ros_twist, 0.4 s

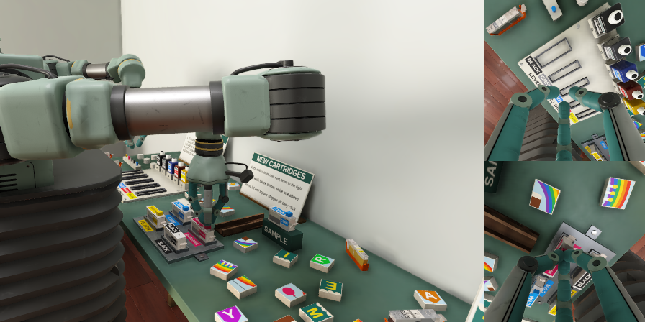R 395 -124 64, 0 0 -100, -100 -1 0, 0, tips 0 -8 147, 6 2 147, -6 3 147. L 394 383 129, 0 0 -100, 100 -2 0, 17, tips 0 16 147, 14 -8 147, -14 -9 146. Base. Camera 42 -746 390, 56 79 -26, 82 -56 5

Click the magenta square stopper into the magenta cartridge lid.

right_twist: {linear: {x: 0.000, y: -0.001, z: -0.021}, angular: {x: 0.00, y: 0.00, z: 0.00}}
right_gripper: {position: 0.000}
right_thumb: {thumb_x: 0.000, thumb_y: 0.000, thumb_z: 0.000}
right_index: {index_x: 0.000, index_y: 0.000, index_z: 0.000}
right_middle: {middle_x: 0.000, middle_y: 0.000, middle_z: 0.000}
left_twist: {linear: {x: 0.000, y: 0.000, z: 0.000}, angular: {x: 0.00, y: 0.00, z: 0.00}}
left_gripper: {position: 0.017}
left_thumb: {thumb_x: 0.000, thumb_y: 0.000, thumb_z: 0.000}
left_index: {index_x: 0.000, index_y: 0.000, index_z: 0.000}
left_middle: {middle_x: 0.000, middle_y: 0.000, middle_z: 0.000}
cmd_vel: {linear: {x: 0.000, y: 0.000}, angular: {z: 0.000}}
